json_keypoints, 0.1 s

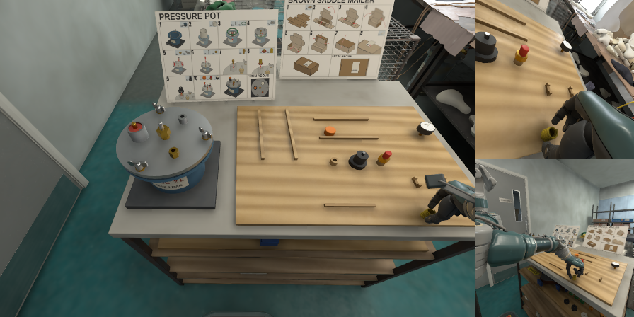R 356 -473 39, 0 0 -100, 81 -59 1, 17, tips 15 25 124, 15 70 125, 7 43 74, -10 40 66, -21 39 59. Base. Head 0 52. Camera 126 -5 540, 62 0 -78, 0 -100 0
{"arm": {"points": [355.7, -472.8, 159.1, 341.1, -462.4, 39.0, 371.1, -484.2, 39.2], "thumb": [14.8, 24.5, 124.2], "index": [14.9, 69.9, 125.4], "middle": [6.6, 43.3, 74.0], "ring": [-9.9, 39.9, 65.9], "little": [-21.3, 39.0, 59.3]}, "base": [0.0, 0.0, 0.000], "head": [0.000, 0.901]}

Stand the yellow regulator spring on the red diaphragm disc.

{"arm": {"points": [355.5, -472.7, 159.1, 343.6, -464.2, 39.0, 368.4, -482.3, 39.2], "thumb": [14.8, 28.5, 124.2], "index": [14.9, 64.9, 125.4], "middle": [6.6, 43.3, 74.1], "ring": [-10.3, 40.1, 65.3], "little": [-21.1, 39.0, 59.3]}, "base": [0.0, 0.1, 0.001]}
